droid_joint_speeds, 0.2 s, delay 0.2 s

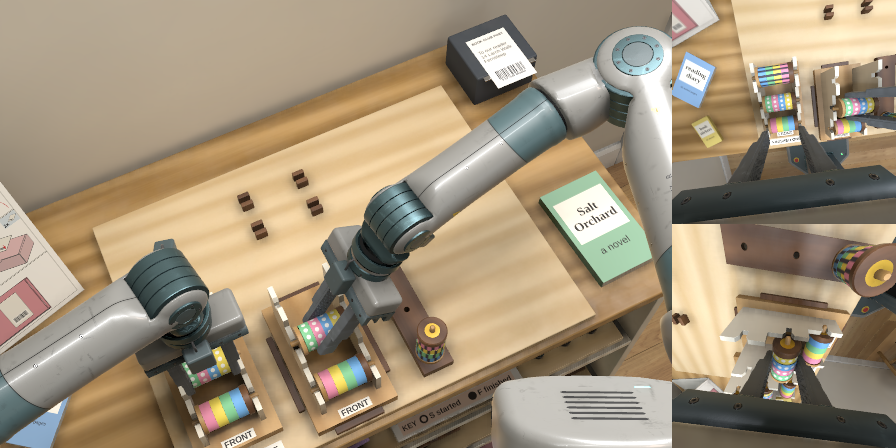R joints 95 24 -104 121 -97 49 10, 468 73 106, 0 49 -87, -100 0 1, 40. L joints 99 53 -90 132 99 -91 79, 448 237 179, 0 0 -100, 0 -100 0, 54. Torso joints 666. Base. Camera -10 209 1279, 47 -17 -87, -42 -90 -5

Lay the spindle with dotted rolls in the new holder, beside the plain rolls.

[-0.03, -0.01, -0.04, -0.01, -0.05, -0.03, 0.01, 0.72, 0.00, 0.00, 0.00, 0.00, 0.01, 0.00, 0.00, 0.58, -0.002, 0.000, 0.000, 0.00]
